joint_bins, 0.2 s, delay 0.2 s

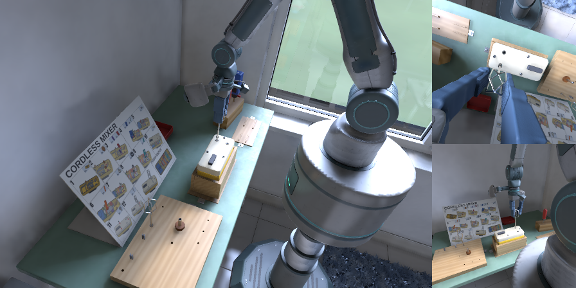R joints 12 28 125 -1 27 -4, 450 -94 1023, -1 -1 -100, 13 99 -1, 27. Torso joints 320. Base. Camera 351 767 1661, 8 -75 -66, -97 -20 10

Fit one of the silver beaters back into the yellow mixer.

128 132 128 128 125 128 0 128 128 128 128
